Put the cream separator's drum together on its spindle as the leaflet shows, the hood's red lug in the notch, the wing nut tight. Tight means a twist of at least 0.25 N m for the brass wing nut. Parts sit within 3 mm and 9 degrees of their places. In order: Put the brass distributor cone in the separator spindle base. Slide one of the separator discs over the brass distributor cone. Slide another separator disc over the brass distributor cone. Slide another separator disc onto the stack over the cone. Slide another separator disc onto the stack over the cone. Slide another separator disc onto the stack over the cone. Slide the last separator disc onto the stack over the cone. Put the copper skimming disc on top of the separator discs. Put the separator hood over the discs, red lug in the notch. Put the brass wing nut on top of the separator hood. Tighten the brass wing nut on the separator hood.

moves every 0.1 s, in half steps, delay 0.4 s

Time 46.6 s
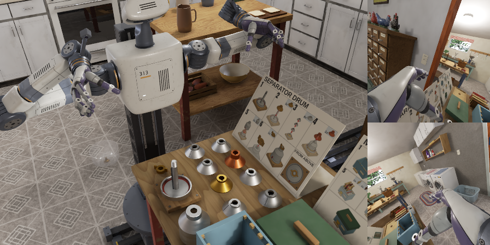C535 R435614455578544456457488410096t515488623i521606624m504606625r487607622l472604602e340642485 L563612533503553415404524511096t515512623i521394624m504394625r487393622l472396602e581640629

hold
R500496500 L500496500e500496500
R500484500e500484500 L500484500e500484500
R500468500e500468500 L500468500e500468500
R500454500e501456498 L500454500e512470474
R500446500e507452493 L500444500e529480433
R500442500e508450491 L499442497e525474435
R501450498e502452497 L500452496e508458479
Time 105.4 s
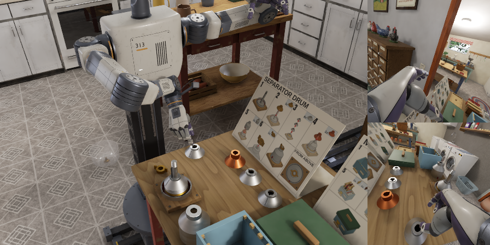C535 R495697511536593497495498400029t515517624i515577626m506543574r490541566l478539560e450621472 L563583533503553415404524511096t515512623i521394624m504394625r487393622l472396602e581611629

hold
hold
hold
R503514499e489522498
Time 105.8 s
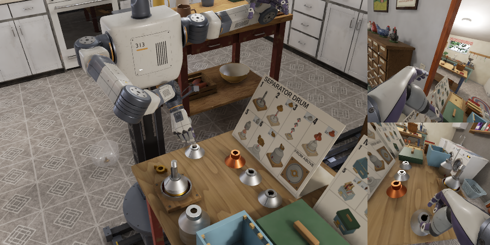C535 R497705518536593500506498400029t515517624i515577626m506543574r490541566l478539560e450632473 L563583533503553415404524511096t515512623i521394624m504394625r487393622l472396602e581611629

R503526499e481544500
R501532498e478548500
R500528500e482536498
R500522500e484530499
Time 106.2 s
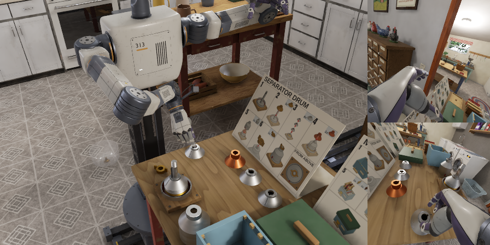C535 R497705518536593500506498400029t515517624i515577626m506543574r490541566l478539560e450632473 L563583533503553415404524511096t515512623i521394624m504394625r487393622l472396602e581611629

R500516500e487524501
R500508500e493514500
Le501500498
hold
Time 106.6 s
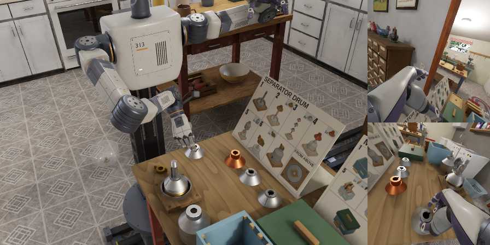C535 R497711517536593500505498400029t515517624i515577626m506543574r490541566l478539560e446640473 L563583533503553415404524511096t515512623i521394624m504394625r487393622l472396602e581611629

Rt500505500i500494500
hold
Rt500505500i500494500
Rt500504500i500493500
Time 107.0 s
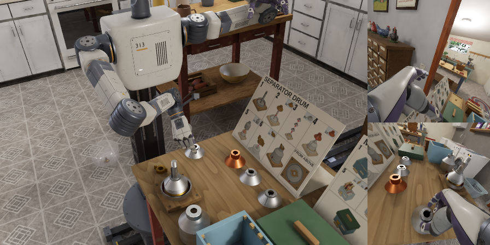C535 R497713517536593500505498400029t515517624i515577626m506543574r490541566l478539560e445644473 L563583533503553415404524511096t515512623i521394624m504394625r487393622l472396602e581611629

Rt501503499i501495499l501500499
Rt501505499i501493498m500500497r500500497l501501498
Rl501500497
Rt500507499i500493499m500500497r500500497
Rt500508499m500500497r500500497l500500497
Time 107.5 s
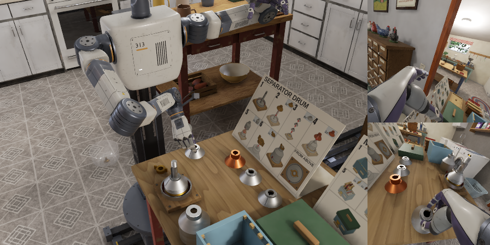C535 R497713518536593500505498400022t515521625i515572626m506543574r490541566l478539560e445644473 L563583533503553415404524511096t515512623i521394624m504394625r487393622l472396602e581611629

Ri501493499m500500497r500500497
Rm500500497r500500497l500501498
Ri501492499m500500497r500501498l500501498
Rt500508498i501491498m500500497r500501498
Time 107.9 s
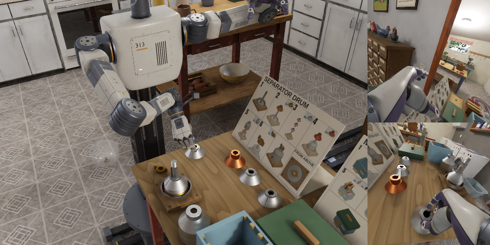C535 R497713518536593500505498400019t515522624i515569625m506543571r490540563l479539557e445644473 L563583533503553415404524511096t515512623i521394624m504394625r487393622l472396602e581611629

R500500500r500501498l500501498
R500494500t500509499i501491498m500501498
R500488500m500501498r499501498l500501498
R501476498t500506499i500494499l500501499
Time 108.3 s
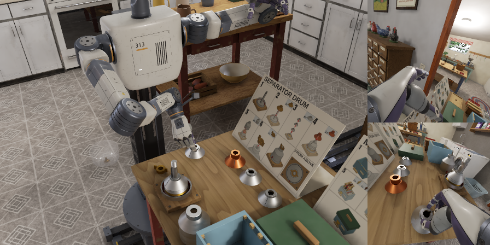C535 R497712518536593500505498400018t516523624i515569625m506543567r490541559l479540554e445644473 L563583533503553415404524511096t515512623i521394624m504394625r487393622l472396602e581611629

R499460497t500504499i500496499m500500501r500501501l500500501
R496444491500504500500m500500502r500500502l501499502
R493432481500508500500m500500503r500499503l501499502e497448482
R489426462500512500500l501499502e492424476
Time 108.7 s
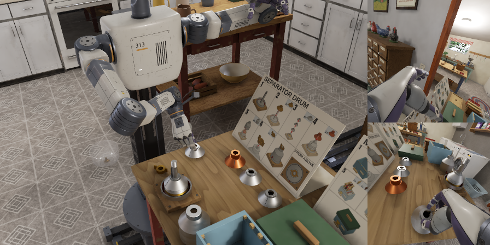C535 R497711518536593500505498400018t515523625i515568625m506544564r490542557l478541552e445643473 L563583533503553415404524511096t515512623i521394624m504394625r487393622l472396602e581611629

R482424443500516500500e481402471
R476426426500518500500e453404463
R473428416500518500500
R470432412500518500500
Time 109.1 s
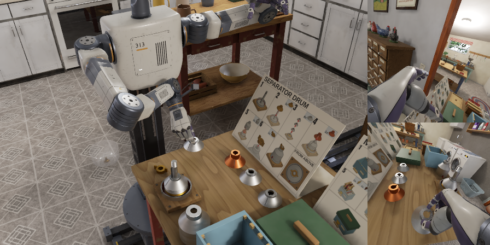C535 R496699515536593499502498400019t515523624i515569625m506544566r490541559l479540554e444637471 L563583533503553415404524511096t515512623i521394624m504394625r487393622l472396602e581611629

R470434410500518500500e421414478
R472436411500518500500e420410484 Le500500500
R472434411500518500500
R470446412500518500500
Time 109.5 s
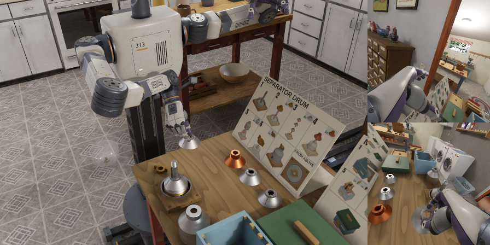C535 R492684500536593495490498401019t515523624i515569625m506544567r490541560l479540555e436619464 L563583533503553415404524511096t515512623i521394624m504394625r487393622l472396602e581611629

R469462407499518502500
R472484411499516502500
R474502422500514500500
R482520443500510500500
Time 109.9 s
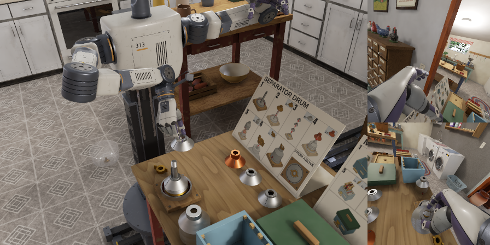C535 R487673483536593491479499402019t515523624i515569625m506544567r490541560l479540555e419603460 L563583533503553415404524511096t515512623i521394624m504394625r487393622l472396602e581611629

R489534465500508500500
R497540486
R499536497
R500522500
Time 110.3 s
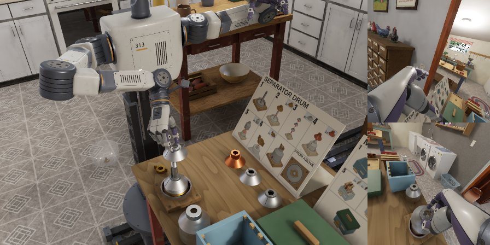C535 R480669464534593487467499406019t515523624i515569625m506544567r490541560l479540555e404600459 L563583532503553415404524511096t515512623i521394624m504394625r487393622l472396602e581611629

R500510500498502499500
hold
hold
hold
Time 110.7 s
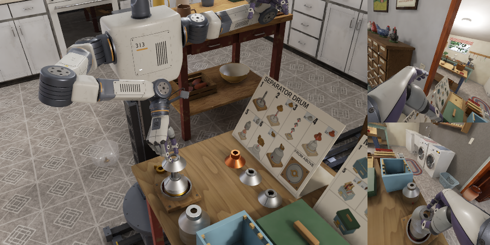C535 R480676461533593486465499406019t515523624i515569625m506544567r490541560l479540555e403604458 L563583533503553415404524511096t515512623i521394624m504394625r487393622l472396602e581611629

R500502500
R500504500502502501500
R500508500
R500510500
R500512500
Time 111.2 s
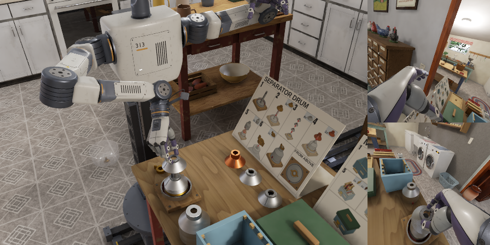C535 R480677461534593485464498407019t515523624i515569625m506544567r490541560l479540555e403605458 L563583533503553415404524511096t515512623i521394624m504394625r487393622l472396602e581611629

R500514500
R500516500
R500516500
R500520500
